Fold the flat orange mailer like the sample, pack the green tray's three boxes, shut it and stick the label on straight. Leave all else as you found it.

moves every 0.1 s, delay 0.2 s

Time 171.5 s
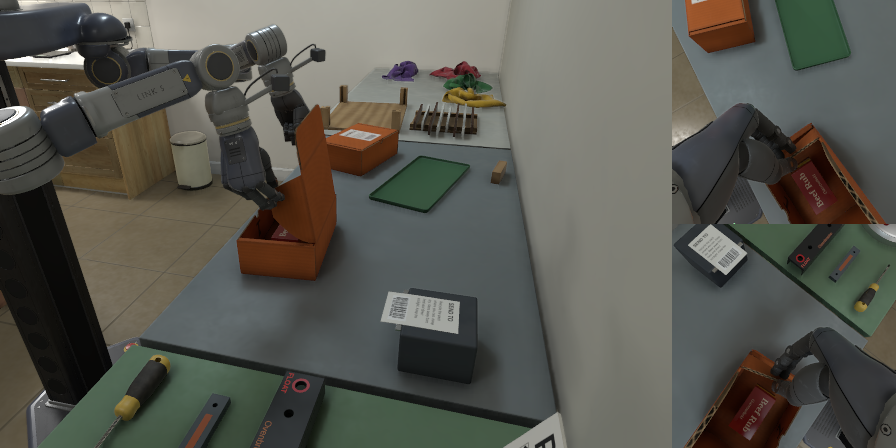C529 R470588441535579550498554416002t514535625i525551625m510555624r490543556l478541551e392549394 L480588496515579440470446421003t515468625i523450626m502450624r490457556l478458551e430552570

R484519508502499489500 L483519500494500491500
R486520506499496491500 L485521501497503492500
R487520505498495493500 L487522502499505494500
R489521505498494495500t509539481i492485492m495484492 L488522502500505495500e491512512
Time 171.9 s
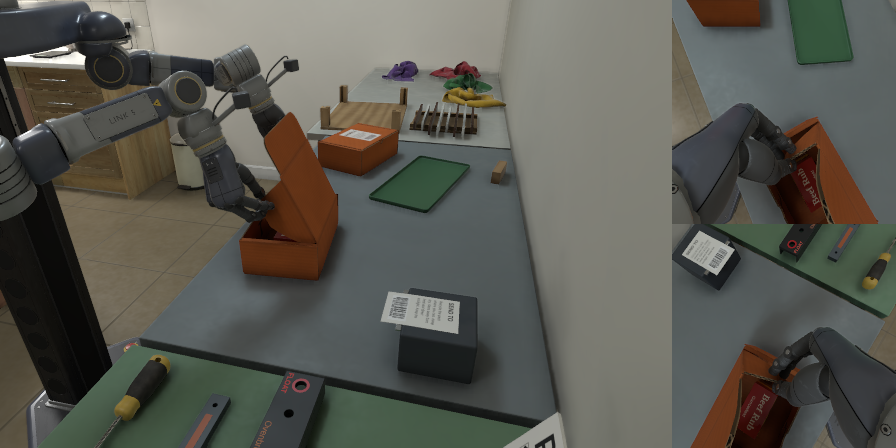C529 R463595443552571548502556417002t513535625i528550625m510556625r490543556l478541551e385556387 L474595497530570435467444424003t513468625i523450626m502450624r490457556l478458551e425561578

R490521505499494495500 L490523502500505495500t506460481i496517491m503509495
R491522504498495495500t512539481e489513495 L492524501500505495500
R492522502498496496500i498486493m497483491e491510496 L493523501500504495500
R495514501500497498500 L495514500m501508496
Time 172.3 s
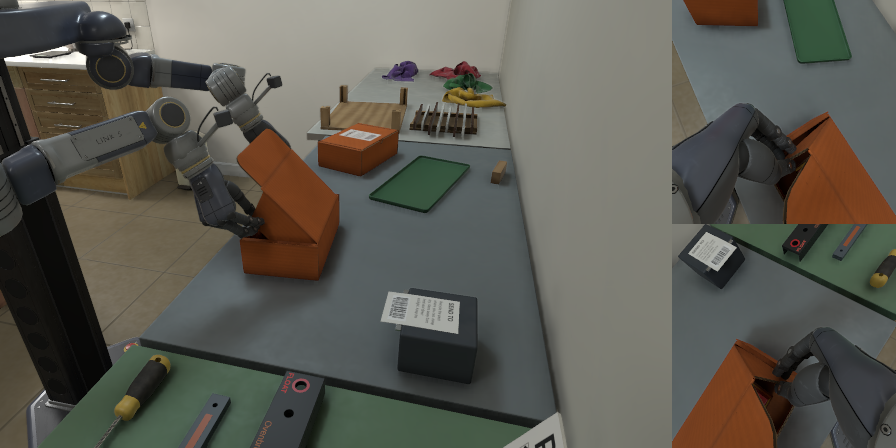C529 R459604444556568547511550414003t510536625i521551625m507556626r490543556l478541551e380562385 L469603498534568435458450424002t512468625i523450625m503450624r490457556l478458551e422566583

hold
Rt511536483i495486494m495485493l500500499
Rt509530487i495489495m496489495
hold
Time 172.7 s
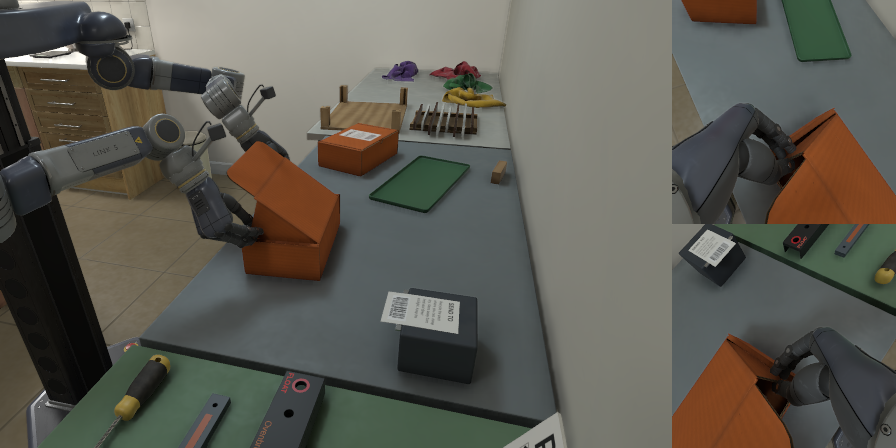C529 R458608444557568546514547413003t514535625i526551625m510555625r490543556l478541551e378564384 L468608498537567436455452424003t512467625i523450625m505449624r490457556l478458551e420569584

Rt511534485m500489495 L498503499499503501500
Rt510537483i496486494m499487494 L499500500500500500500
hold
Lt508461481
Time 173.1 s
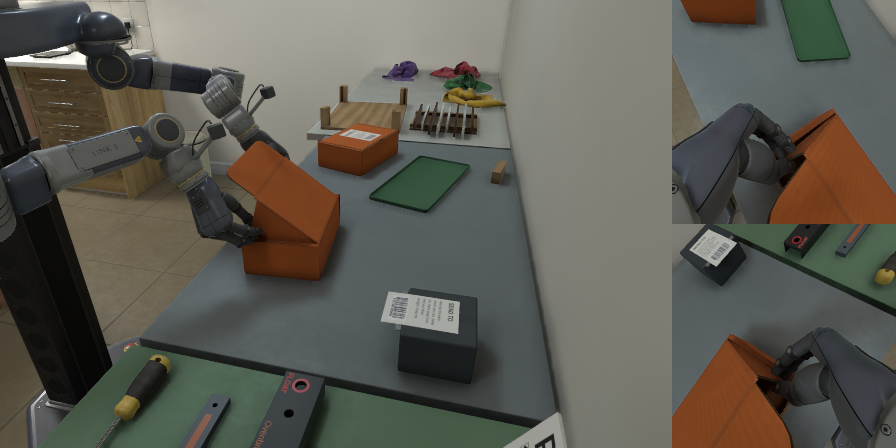C529 R458608444557568546514547413003t514535625i524551625m507554625r490543556l478541550e379564384 L468607499537567436455453424003t512467625i523450625m505449624r490457556l478458551e420569584

Rt510537482i497487494
hold
L499500500500500500500
hold
hold
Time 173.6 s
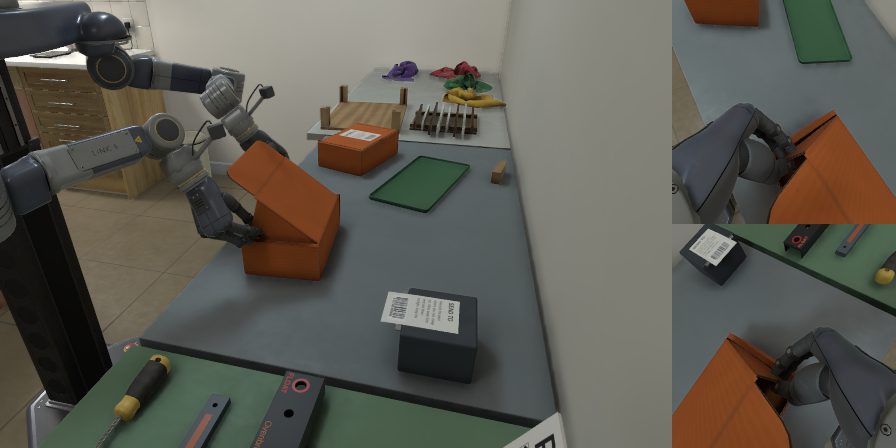C529 R458608444557568546514548413003t516535625i525551625m508554625r490543556l478541550e378564384 L468607499538568437456453423002t512467625i523450625m505449624r490457556l478458551e420569584

hold
Rt505525490i496491496m498492496 Lt506473490i498512495m500506498
Rt501506498i499498499m499498499 Lt501494498i500503499m500501499
Rt500499500i500501500m500501500 Lt500501500i499499500m500499500
Rt501498500i501503500m501503500 Lt499502500i498498500m500497500
Rt501497500i501504500m501505501 Lt500503500i499496500m500496501
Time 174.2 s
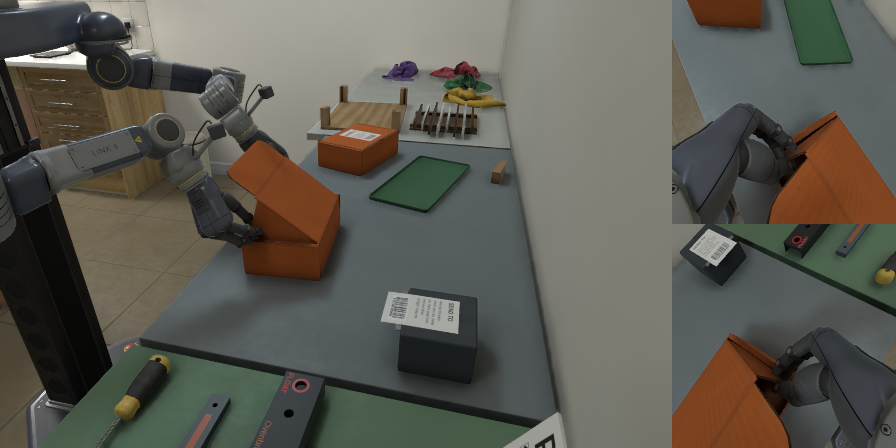C529 R458608444557568547514548413004t515534626i524551625m507554625r490543556l478541550e378564384 L468607499539568438457454422003t513467625i524449626m505449624r490457556l478458551e421569583

Rt501496500i501507500m501507501r500500501l500500501 Lt500504499i500493499m500493500r500501501l500500501
Rt500494499i500512500m500512501r500499504l501498503 Lt502505499i501487499m500491500r500502504l501502503
Rt499498499i499511500m499513501r500497505l500499504 Lt502501500i501487499m501492500l501502505
Rt499500499i498506500m499513502r500498506l501498506 Lt502499500i501493500m501494501r500502507l500501503
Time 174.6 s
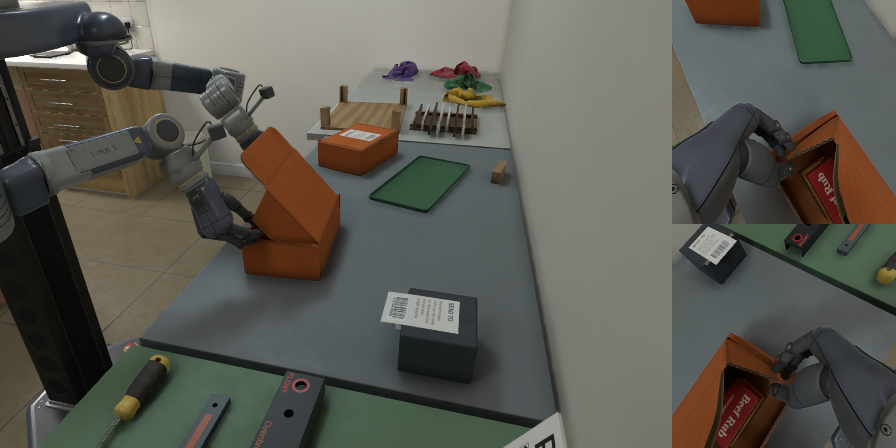C529 R458608445556567548515549414012t516530626i526557625m508556624r490543556l478541551e378565383 L468608499538568437456453423012t512471625i523444625m505443625r490457556l478458551e420569584

Ri499500500m499511502r500499503 Li500499500m501495501r500501505l500500502
R498501500i499498500m499510503r500500502l500500503 L499499500i500502501m501496501r500500504l500500502
R495499501t500501500m499510504r500500502l500500502 L495499500499502501500t501499500m501496501r500500502
R490496501 L490497500498504501500m501497501r500500502
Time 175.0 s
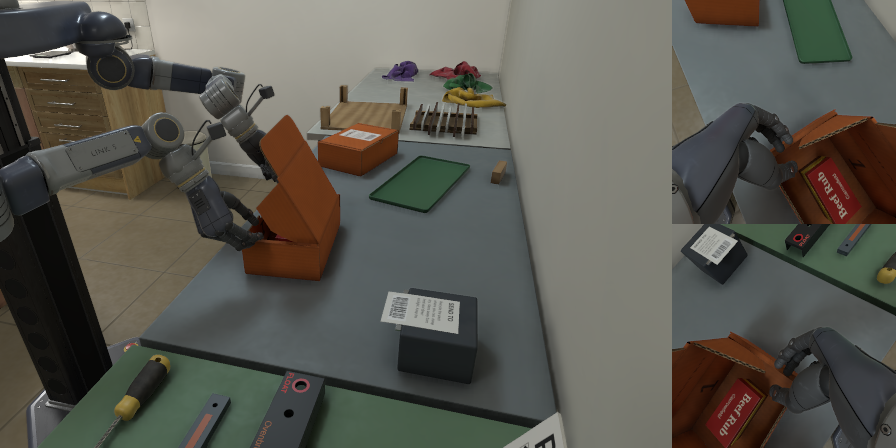C529 R458608445557567548515549414020t515529625i524565625m506563623r490540562l478539557e378564383 L468607499538568437456453423020t514471624i524435625m506437624r490460563l478460555e420569584

R485492503r500500502l501500502 L484493502i500501500m501498501r500500502l500500502
R481488500499498500500m499505502r500500502 L483487507500502500500m500500501e494505506
R481483484496494500500m500496500r500500502 L490483521504506499500m500502500e487504517
R483481471493490501500m501493499 L496482532507510499500l501500501e483493526
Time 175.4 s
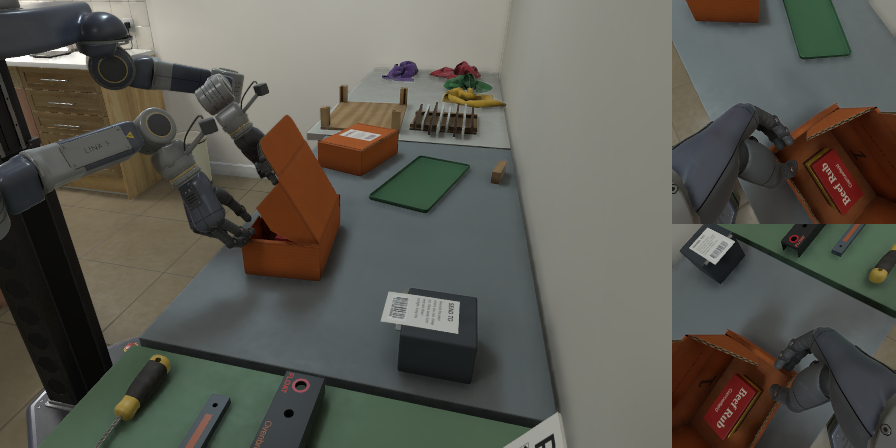C529 R453605446556567548515549414023t515529625i524564625m506571627r490540564l478539559e377564382 L463605499535567434454452426021t515470624i524436626m507434626r490460565l478460558e419570586

R486482469492489502500 L500482535507511498500e480487530
R489485473494491502500m501496499 L501485530506510498500e482487524
R492490481496493501500m500498499 L501490521505507499500l500501501e487491518
R495494488497496500500 L500494513503504500500e493494508
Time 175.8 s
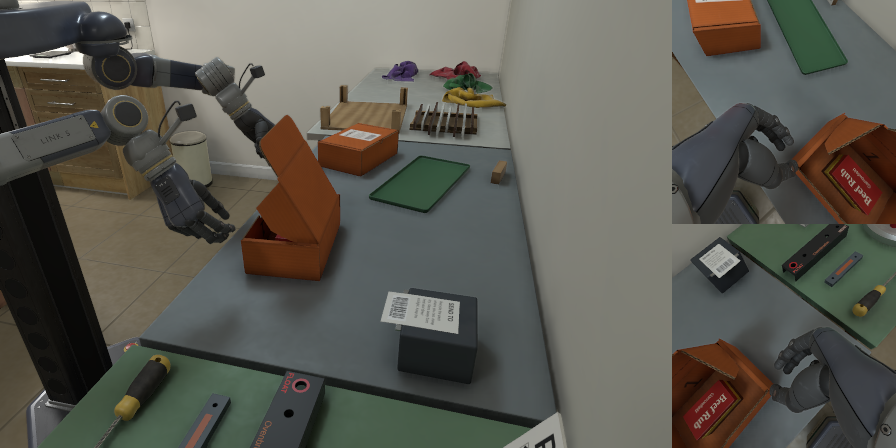C529 R446598434548573548527540412020t515529625i524564625m506565626r490540566l479539560e366558375 L462598512527572437443459429019t515470624i524436625m507436626r490460566l479460559e411568596

R498497494 L500497506e497497503
hold
R499500500500500500500
hold
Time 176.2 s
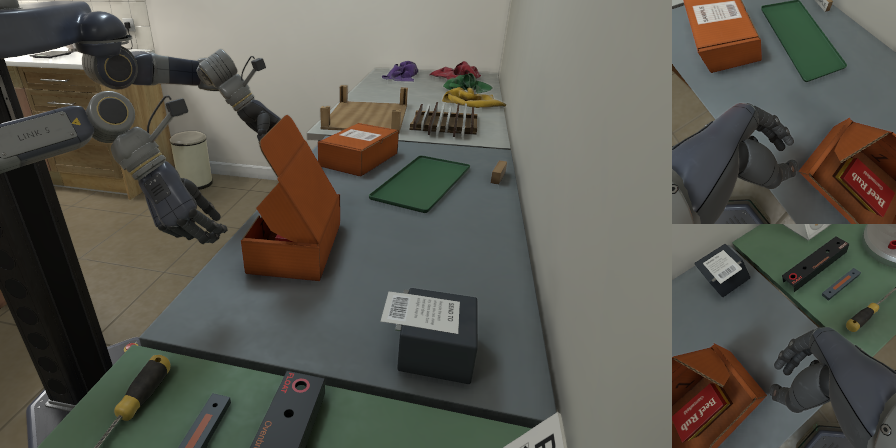C529 R445596429545575548531538413019t515529625i524564625m506564625r490540566l479539560e359555373 L462596517524575438439462431019t515470624i524436625m507436626r490460566l479461560e407565601

R504500499499497499500t500501500 L502493498503503497500
R522500494497488497500e503499501 L514474494512510491500
R539501489496480496500e506501502 L525458489520517485500
R546501486495476495500e509503503 L528452486523520482500
R546501487495476495500e514503505 L527451486523520482500
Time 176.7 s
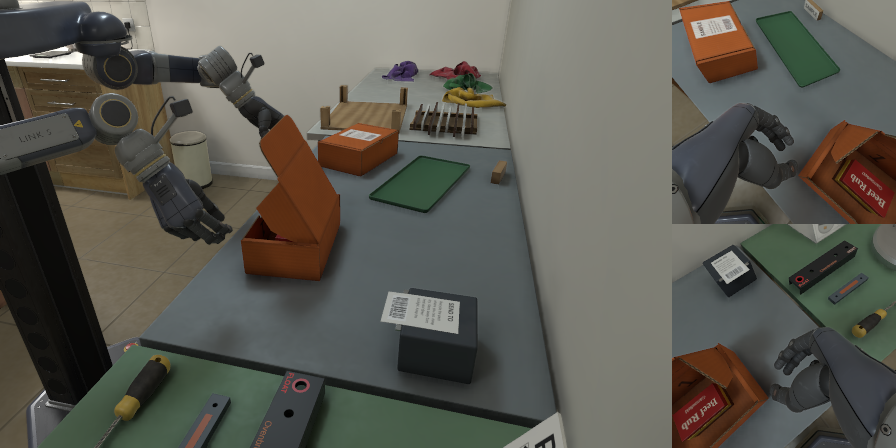C529 R449596428543575550539535415019t515530625i524564625m506564625r490540566l479539560e360555373 L465591517524578442432472432019t515470624i524436625m507436626r490460566l479461560e410560600

R545500488495476494500e519506508 L525451486523520482500
R544500490495477494500e523509511 L523453485523520482500
R542502493495478494500e529510515 L519460480521519483500
R539503497496479495500e531511518 L512470471518517485500e513491477
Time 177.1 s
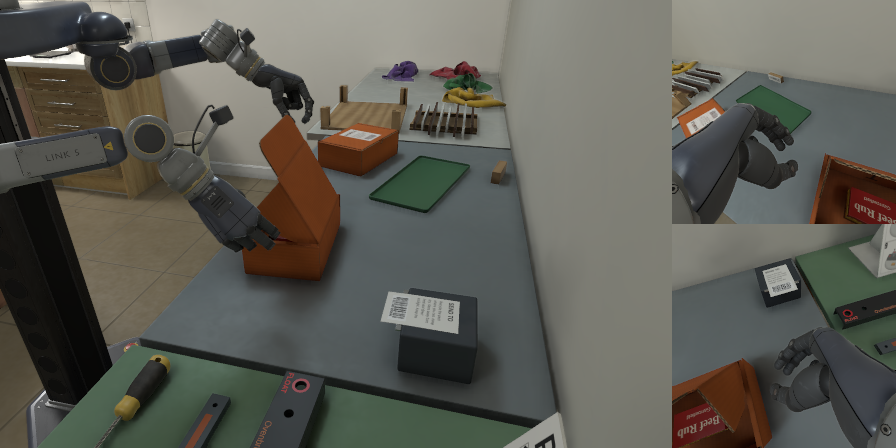C529 R472597422526577558572524435018t515530625i524564625m506564625r490540566l479539560e368557376 L479567510533588467411518459019t515470624i524436625m507436626r490460566l479461560e418537591

R534504501497483496500e530510520 L499485458515513488500
R530505504497486496500 L489497447511510490500
R527505505497487496500 L485500443510509491500
R526506506497487496500 L484501442510509492500e515493448
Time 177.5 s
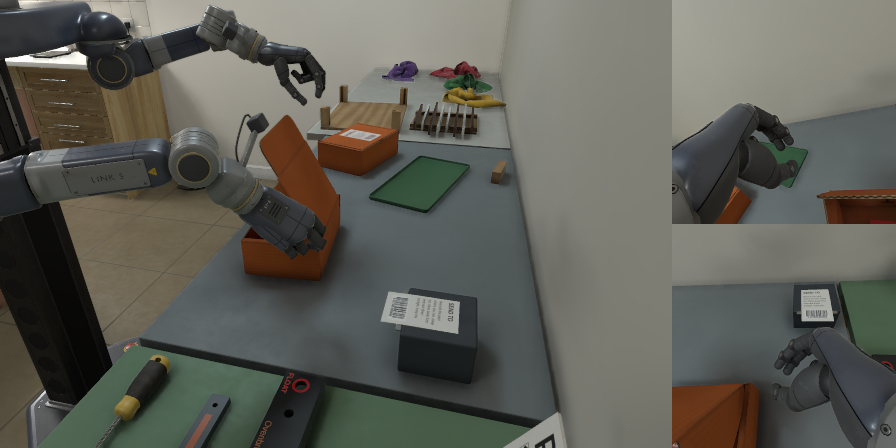C529 R486599422515579560588517456018t515530625i524564625m506564625r490540566l479539560e378560383 L484557498544588480410542486019t515470624i524436625m507436626r490460566l479461560e423533582

R526507508497487497500 L484502442510509492500e511492447
R524507511497488497500 L484503448509508492500e507495450
R519506517498491497500 L485507465506506494500
R513506521498495498500 L485512483503503497500
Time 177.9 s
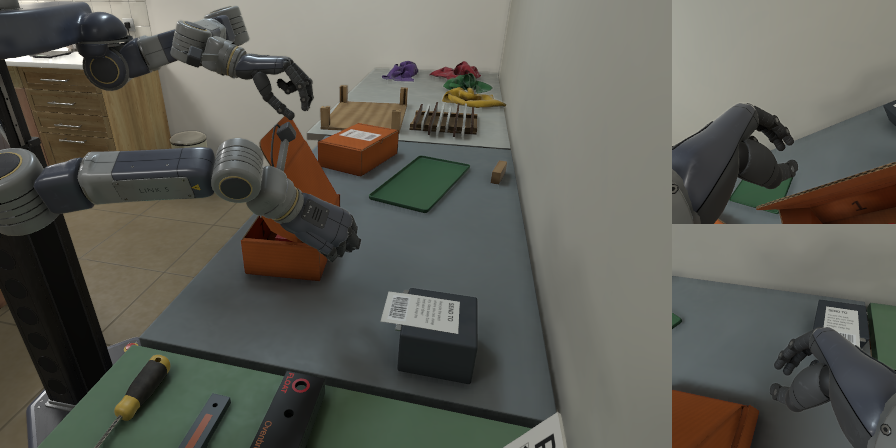C529 R498602424506580559596512474018t515530625i524564625m506564625r490540566l479539560e391563394 L478558472552584488416553506019t515470624i524436625m507436626r490460566l479461560e430529560

R508505521 L481515497501501499500
R504505519 L477517504
R501507517 L475518506e501505498
R500508516 L474521506
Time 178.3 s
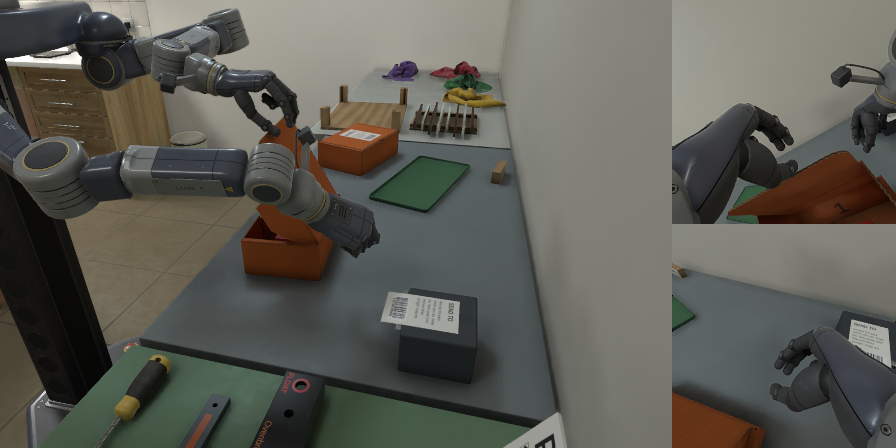C529 R505605433503582558598509483018t515530625i524564625m506564625r490540566l479539560e399563406 L470563462557582490420558514019t515470624i524436625m507436626r490460566l479461560e431531549

R500509517 L472526506
R499510520 L471531506e502508491
R498511522 L473534506501500502500e501507488
R497510522 L476536505501500503500e502515489
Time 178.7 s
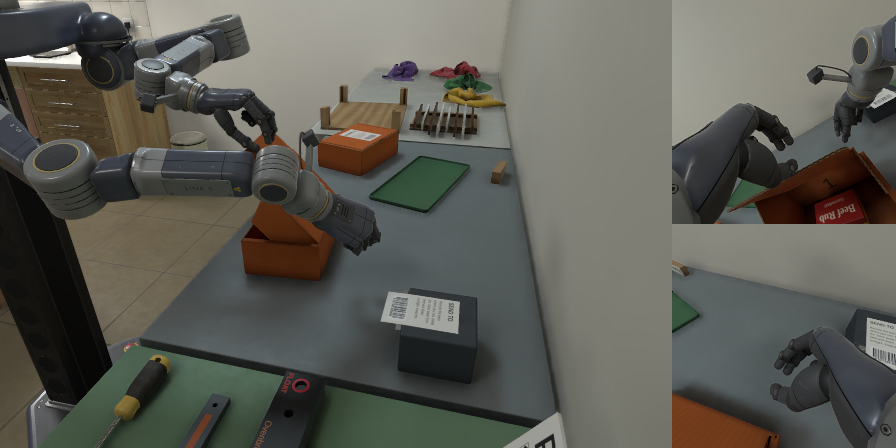C529 R506609439503582557598508483018t515530625i524564625m506564625r490540566l479539560e400565407 L460572464557582490419558514018t515469624i524436625m507436626r490460566l479461560e432534548

R495511522e501504504 L480539504501500503500e503522490
R494510522e500503502 L484539504501500503500t499502501e503523490
R493507520 L488536503500500503500t499503501e501520493
R492504518 L492533502500500503500e500519494
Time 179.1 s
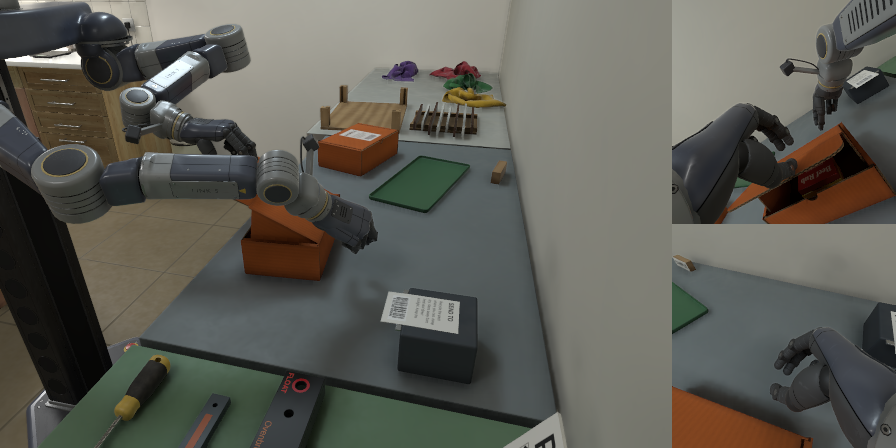C529 R505614449503582557598508483018t515530625i524564625m506564625r490540566l479539560e400567409 L450588466554584491418555515018t515468624i524436625m507436626r490460566l479461560e433540543

R492502517 L494530501501500503500e501517495
R493501514 L495525501t499504501
R495500507 L498513501500500501500
L499503501500500501500t499504500
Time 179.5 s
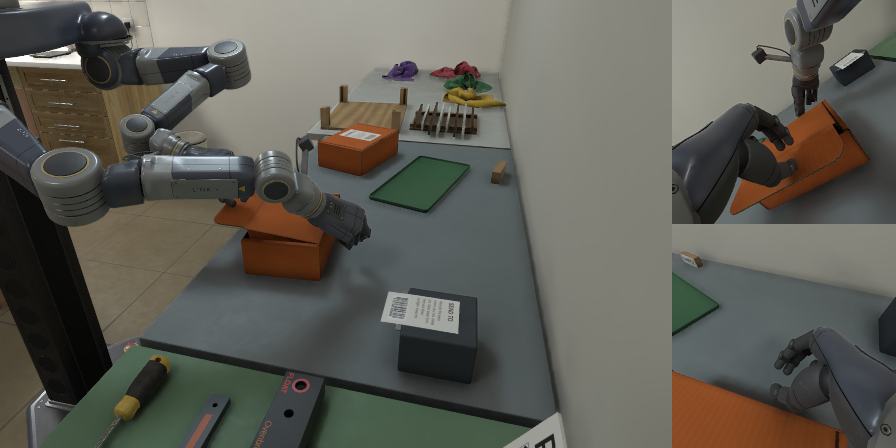C529 R502616457503582557598508483018t515530625i524564625m506564625r490540566l479539560e399568408 L446604467550586491415551515018t515468624i524436625m507436626r490460566l479461560e433548540

hold
Lt500503500
R499499501t499499500
hold
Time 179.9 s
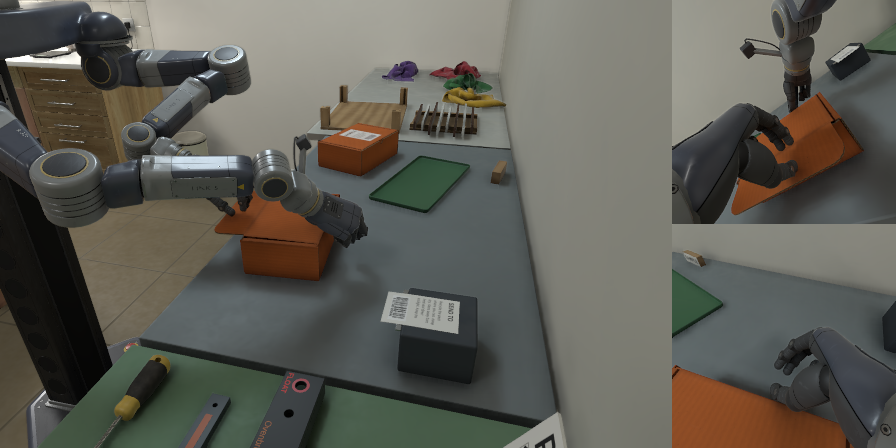C529 R501617458503582557598508483018t515531625i524564625m506564625r490540566l479539560e399568408 L445607467549587491415550515020t514471624i524436625m507436626r490460566l479461560e433551540

R498499500t500499500 L499505500t500501500
R497499499500501500500 L500511500500501498500
L501515500499501497500
R498500500 L504516500499500496500t501500500
Rt499498500 L508515499499500495500e499507495
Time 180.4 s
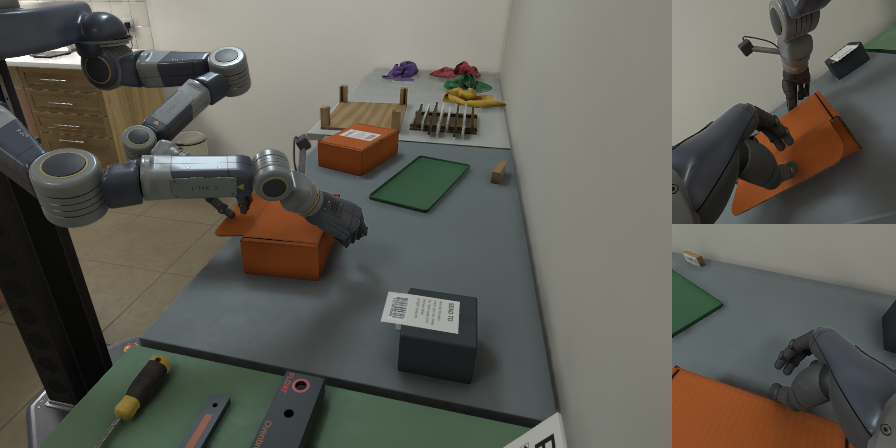C529 R501616458503582557598508482017t515531624i524564625m506564625r490540566l479539560e399568407 L445609467550586491415551516020t514471624i524436625m507436626r490460566l479461560e433552539

R499502501 L510514498499500495500e499506495
R499501501t498497500 L508510499t501499501e499505497
Rt498494501 L505509500t501498500i501500500m499500500
L502502501t501492498i500502499m500502499r500500499l500499498
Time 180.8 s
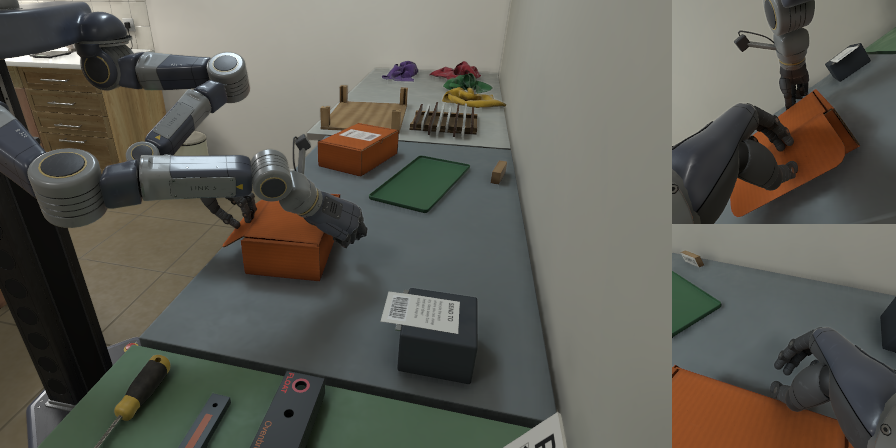C529 R501617458504582557598508482015t516534624i524564625m506564625r490540566l479539560e399568407 L448614466556582489419557515020t514472624i523437625m507437625r490460566l479461560e433555537

Rt498491501 L496494502t501488497i500504500m500504499r500500497l501500497
Rt498491501 L492485503t501490497m500503499
Rt498492501 L488480503500500499500t500503501i500498501m500497501r500500501l500500501e501490500
L483483504500500500500t499508503l500500502e499492495
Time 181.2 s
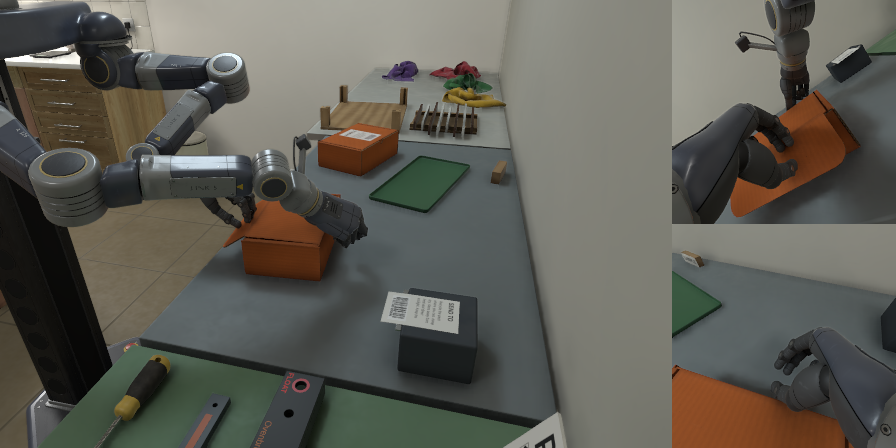C529 R501617458503582557598509482016t516533624i524564625m506564625r490540566l479539560e399568408 L448613467556582489419557515013t515467623i524439624m506439624r490460565l479461558e433555537

L477491505501500502500t499508503
Rt500499501 L474498505501500503500t500503501
Rt500501500 L471504506501500503500i500499500
Rt500502500 L471507506501500503500e498509489
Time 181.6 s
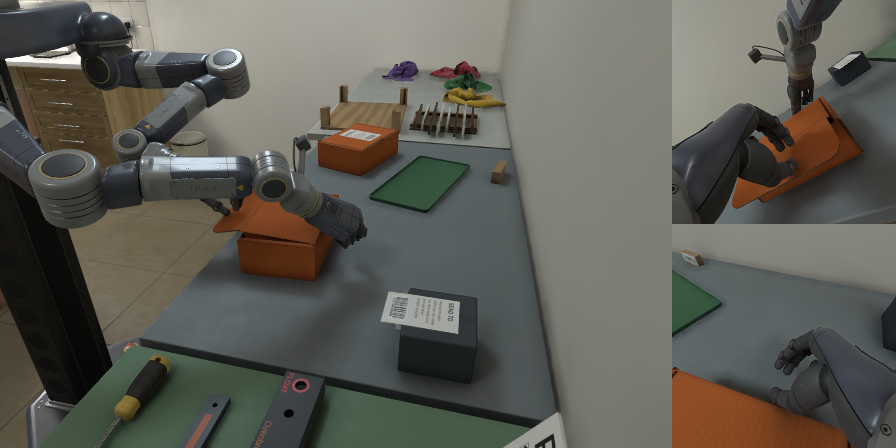C529 R501617458503582557598509482023t514526625i524564625m506564625r490540566l479539560e399569407 L441607468555583490418556515018t515470625i524437625m506437625r490460566l479461559e433552536

Rt501504499 L475506505500500503500m500501500
L481505504500500503500
Rt501503499 L487503503
Rt501502500 L493501502
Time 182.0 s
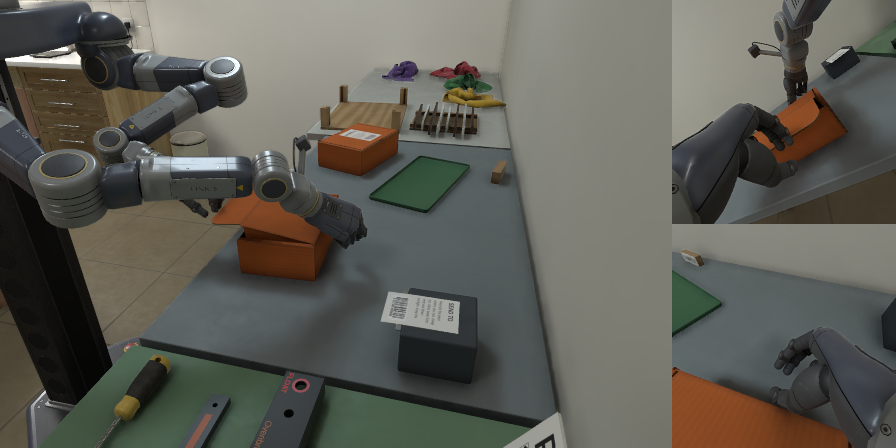C529 R501617458503582557598509482022t514527625i524564625m506564625r490540566l479539560e399569407 L429609470551586490416552516018t515470625i524437625m506436625r490460566l479461559e432557532

L497500501
hold
hold
hold
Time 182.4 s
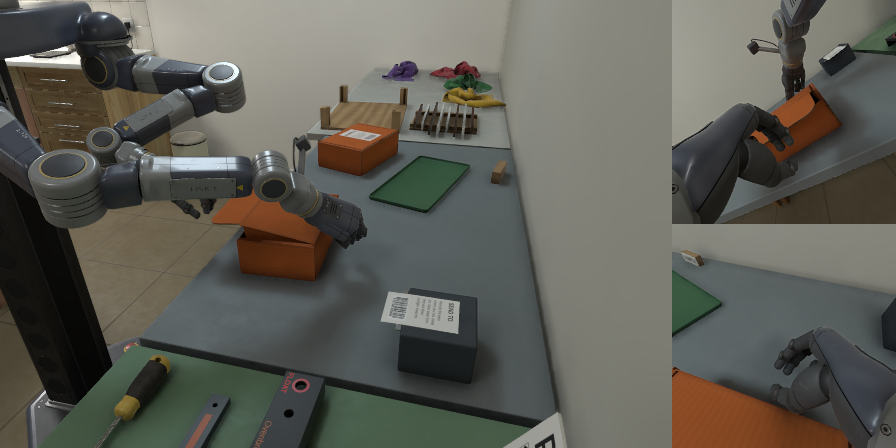C529 R501617458503582557598509482019t515530624i524564625m506564625r490540566l479539560e399569407 L425610471550586490415550516018t515470625i524436625m506437625r490460566l479461559e431559530

hold
hold
hold
R498499501
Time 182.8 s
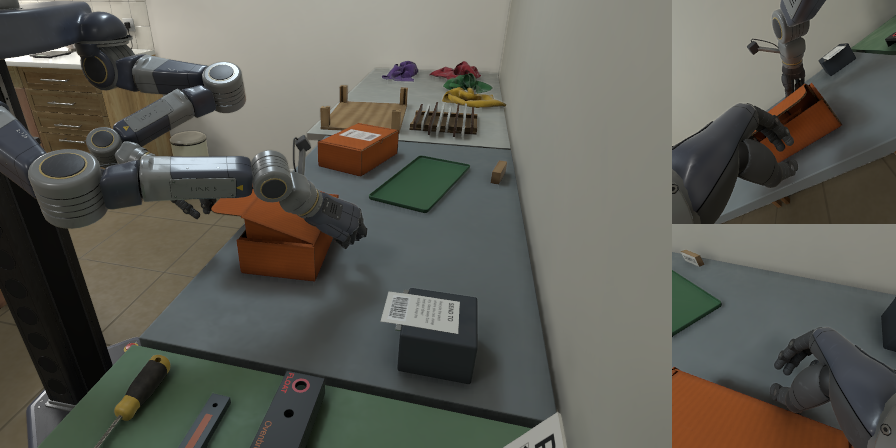C529 R501617458503582557598509482018t515530624i524564625m506564625r490540566l479539560e399569407 L425610471549586490415550516018t515470625i524436625m506437625r490460566l479461559e431559530

hold
hold
R497498500500501500500 L505490501502500508500
R495498500500502500500 L510481501504501515500e507481529
R495498500 L510483501503502513500
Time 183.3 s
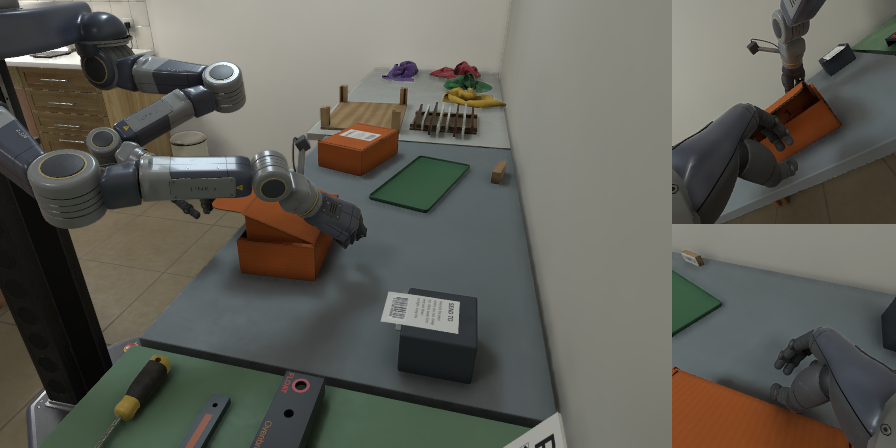C529 R501617458504582557598509482018t515530624i524564625m506564625r490540566l479539560e399569407 L425610471548587491414549516018t515470625i524436625m506437625r490460566l479461559e431559530

L508490500501501507500
L507496499500500503500
R498499500 L508500499
Rt499499500 L509503499
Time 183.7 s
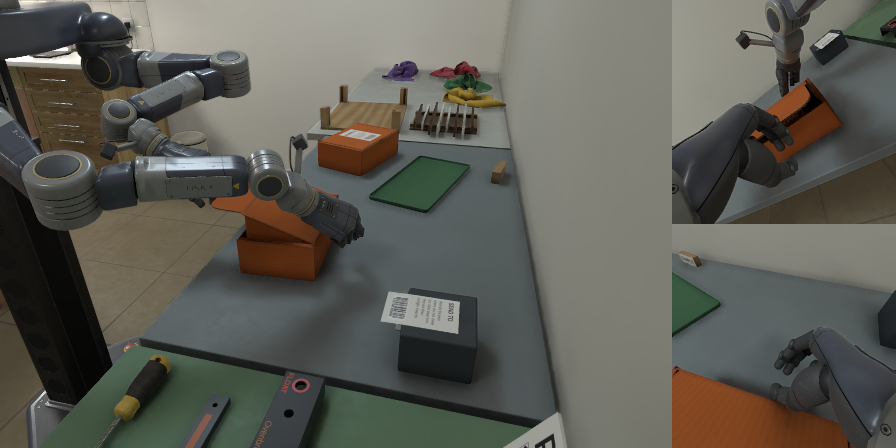C529 R500616458505582557598509480018t515531624i524564625m506564625r490540566l479539560e398568405 L429604471533594493408534519018t515470625i524436625m506437625r490460566l479461559e433553540

R498499501 L511505498500500499500
Rt499495501 L514506498m500495502
Rt499493501 L517507497499500499500m500492503e500500507
Rt499491502 L518509497499500498500m500490503e500499505
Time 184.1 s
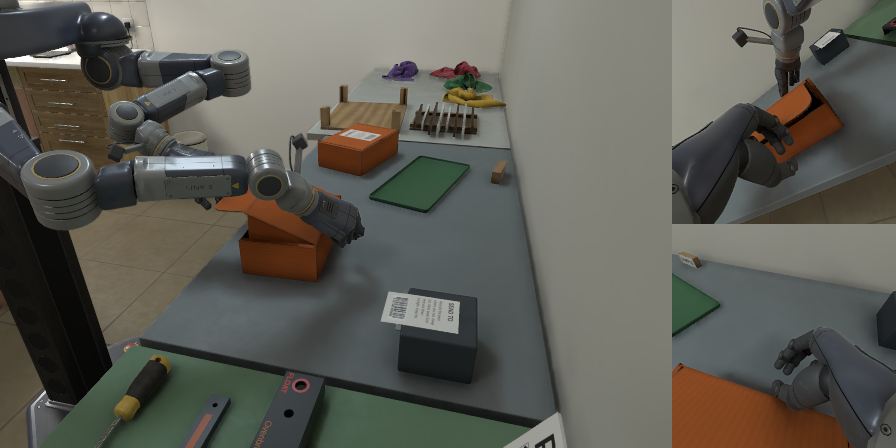C529 R500616457505582557598508480013t515536623i524564625m506564625r490540566l479539560e398568405 L433606470533594493408534519015t515470625i524436625m506443623r490460566l479461559e433553543

Rt498489502 L518509497m501489503
Rt498488502 L518508497m501488503
Rt498490501 L518507497500500499500m501490503
Rt498490501 L517507497m500492502
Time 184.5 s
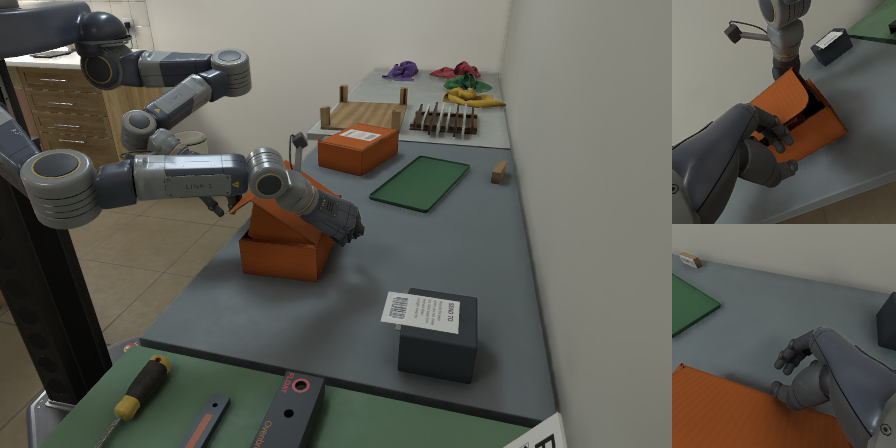C529 R500615457505582558598509480015t516533624i524564625m506564625r490540566l479539560e398568405 L440609468535593493409536519017t515470625i524436625m506439625r490460566l479461559e433553544

R497503503500500500500t498490501 L515507498500500499500
L509504499e500499501
Rt497492501 Lm500497501
Rt497494501 Lm500498501
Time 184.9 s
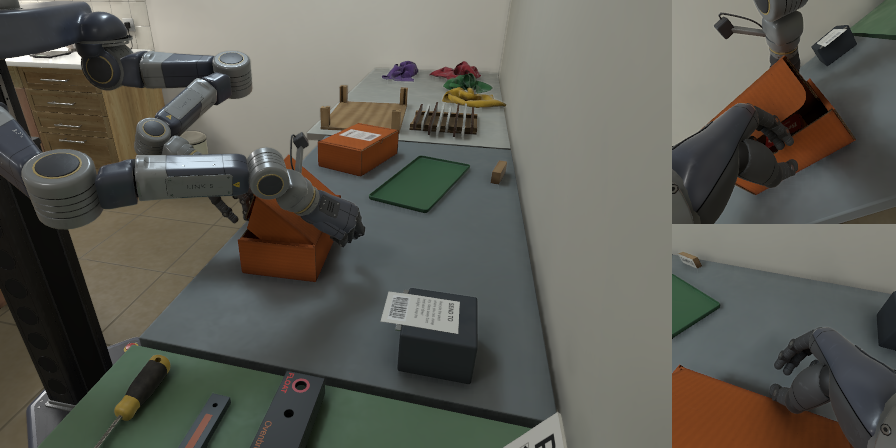C529 R500616457504582558598509480020t516529624i524564625m506564625r490540566l479539560e398568405 L447612467536593493409537519020t515470625i524436625m506433626r490460566l479461559e433555546

Lm500499500
R496501502t497496501 L500499501500500501500
R495496501499501499500 L499498501501500506500m501500500
R493489501498501498500t498497500 L499497501502501511500m501500500
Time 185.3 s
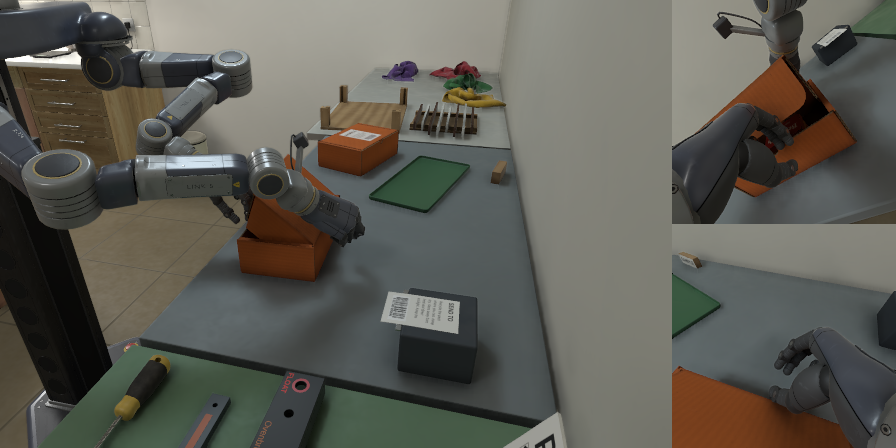C529 R500616458504582558598509480022t515527625i524564625m506564625r490540566l479539560e398568405 L448612467536593493409537519020t515470625i524436625m506433626r490460566l479461559e433554546

R489484502497501498500t499498500 L499496501503501513500
R485483502496500498500 L498495501503501513500m500501500
R482483502496500498500e494486487 L498495501503500513500e501493506
R480484502496500499500t500497501e492484486 L499495501503500513500
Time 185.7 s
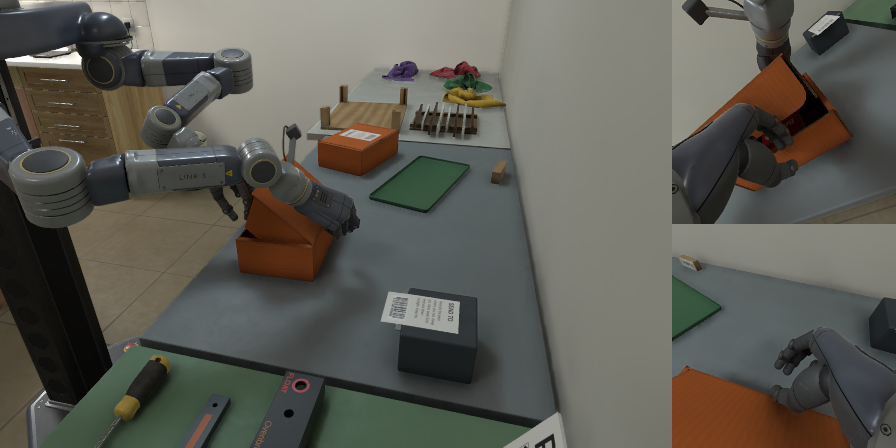C529 R497611458507583555597506478019t513529624i524564625m506564625r490540566l479539560e396565402 L447611468521598496405522521019t515470625i524436625m507435626r490460566l479461559e433553549

R479485503495500499500 L499496500503500513500
R479487503495500499500 L500496500502500512500
R480488503495499499500t500496500 L500497500502500511500m499499500
R481490503496499499500 L500498501503500510500
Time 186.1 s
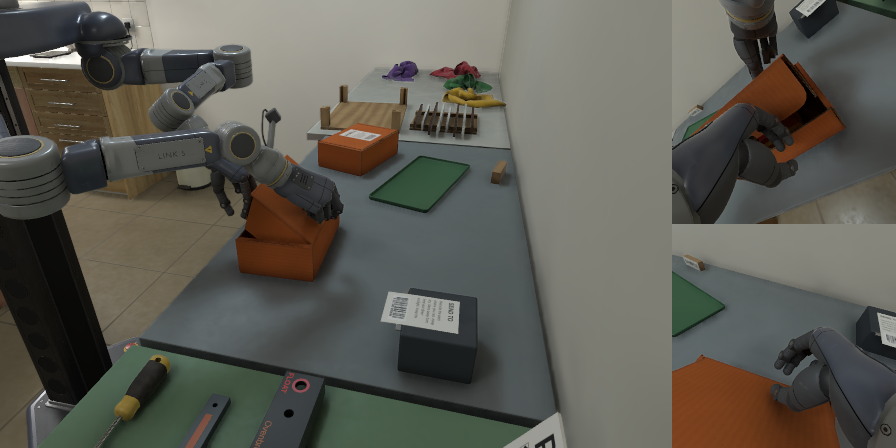C529 R489604458509587549598502478018t514531624i524564625m506564625r490540566l479539560e393559395 L446609468502600500402502521018t515470625i524436625m507437626r490460566l479461559e433550551

R486496503498500500500t500494501 L499502501502500508500
R491503503t499493501 L499507501502500507500m500497500
R494507502t499492502 L498509502502500506500
R495508502t499491502e500500500 L498508502501500506500
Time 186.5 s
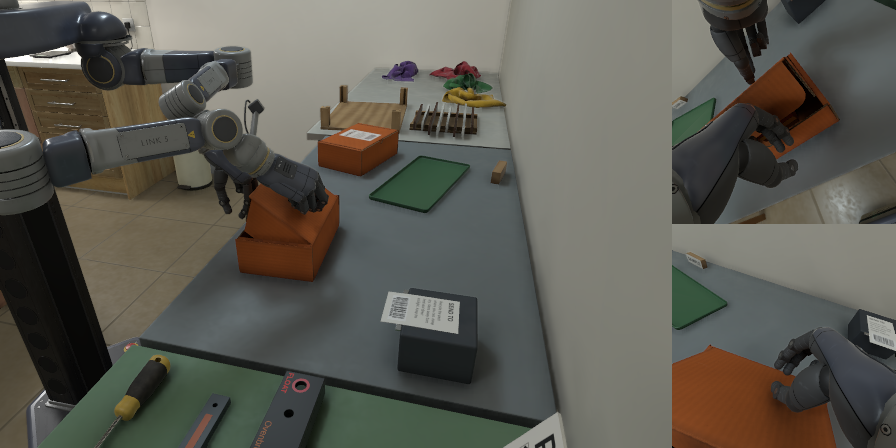C529 R482601459510589545598500478016t516533623i524564625m506564625r490540566l479539560e390555391 L445609468489599502403488522018t515470625i524436625m506438625r490460566l479461559e433551551

R495508503t498490502 L497506501501500507500
R495507503t498489502 L497505501501500507500m500496501
R496506503 L498503501501500504500
Rt497487502 Lm501496501
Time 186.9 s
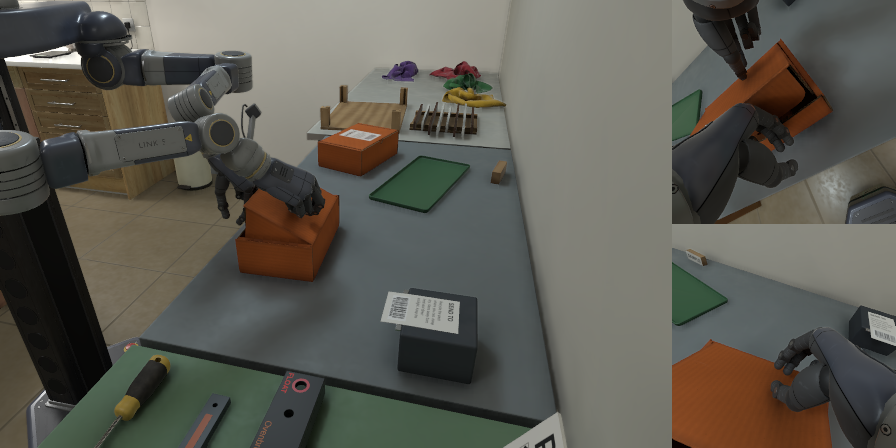C529 R481603459510589545598500478015t516534623i524564625m506564625r490540566l479539560e389555391 L443613468479598504405478521018t515470625i524436625m506437625r490460566l479461559e433554551

hold
Rt497486503
Rt497484503i500501500m500501500 L499498501
R495507502t497483503 L496498502500500499500e500497499
R491512503t497483502 L492496504500500498500m500497500e500496502
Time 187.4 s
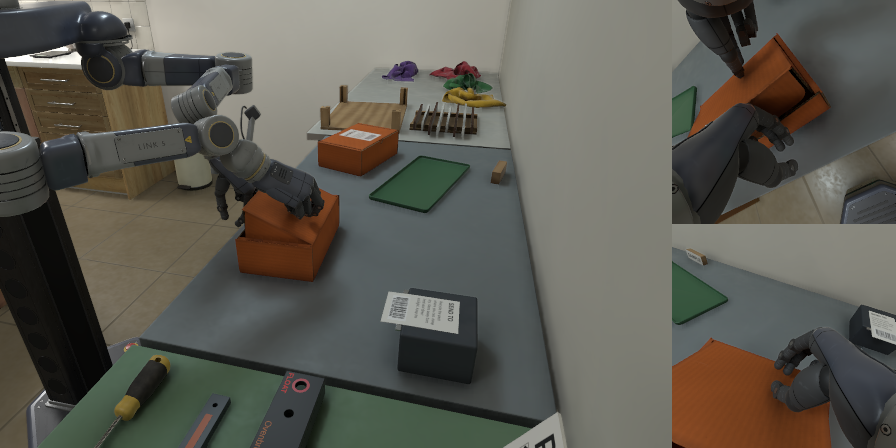C529 R480604459510589545598500478015t516534623i524564625m506564625r490540566l479539560e389555391 L443614469476597505405475521018t515470625i524436625m507436625r490460566l479461559e433554551

R491516503499501500500 L489492507498500498500e500495509
R493516502 L489487510496500498500
R497513502 L491481513495500498500m499500500
R498508501t498497500 L496477516494499499500m500502500
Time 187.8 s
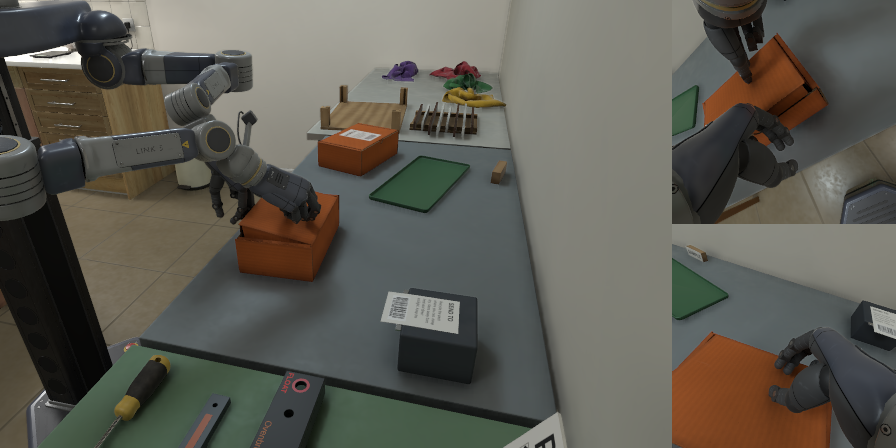C529 R478607459511589544597500477025t515525625i524565625m506565625r490540566l479539560e388557390 L439612470478597504405477522019t515470625i524436625m507434625r490460566l479461559e433553553

R498496501t500506499m500501501 L506475520493498500500m500503500
R499483499t502517497i500498499m500498500r500500499l500500499 L515474522492498501500
R500475491499501499500t503524495i499495499m499494498r500500497l500500497e498485496 L520478518492499501500e491498532
R499475480496502498500t503527493i499491498m499491497e492482491 L521483511492500501500
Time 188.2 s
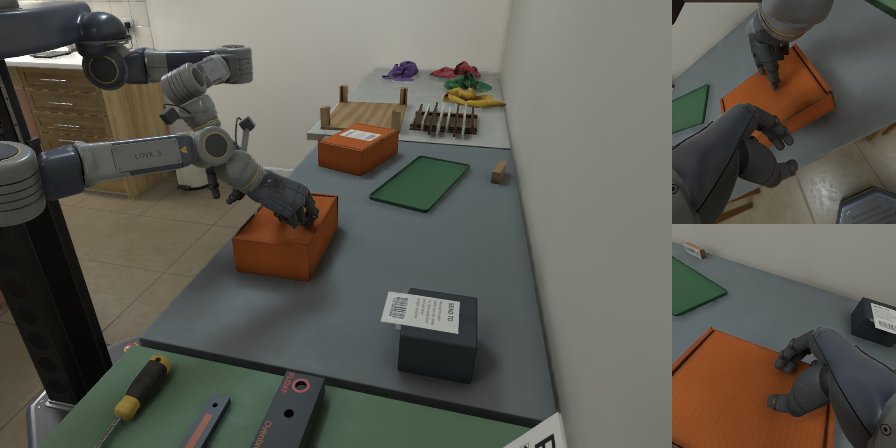C529 R477609460511589544597499477032t513518626i524565625m507565625r490540566l479539560e387558390 L439602476480598494404481522019t515470625i524436625m506435625r490460566l479461559e431551564

R499482463493504496500t501500500i500501501m500500501r500500501l500500501e487486488 L521489503494502501500
R499489449490506494500t499490503m501505502l500500502e479491483 L520495496496503501500
R499494442489506493500t499486504i501506502e478494484 L521499492496503501500
R499494442489506493500m500503501r500500501e477495485 L521499490496503500500
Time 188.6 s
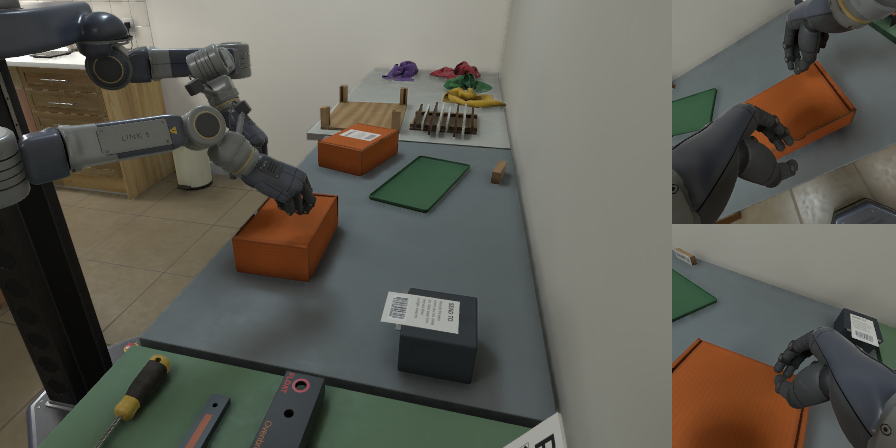C529 R478599450515591538596495474000t516543620i523558624m506558623r490540563l478539557e384552386 L448595481478596483405482525018t515470625i524436625m506436625r490460566l479461559e428551575

R499494443489507493500e479495486 L521499491496502500500
R499494444489507493500e480497488 L521499491495503501500
R499494444488506492500e481500490 L521499491495503501500
R500494443488506492500e482502491 L521500491496503500500
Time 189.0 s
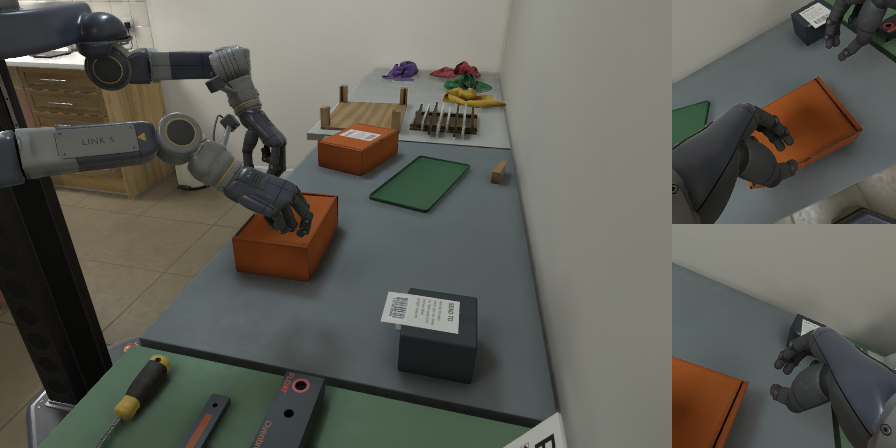C529 R479597424528594520592479467020t515530624i524564626m506565625r490540566l478539559e373549379 L458594477476595479406483530018t515470625i524436625m506436625r490460566l479461559e428554573

R500495443489507493500e483505493 L521500491496503500500e502504493
R499495443489507493500e485507494 L521499491495502500500e502507490
R499495444489507493500e486509495 L521498492495502500500e502507489
R499494445489506493500e490512497 L520499492496503501500
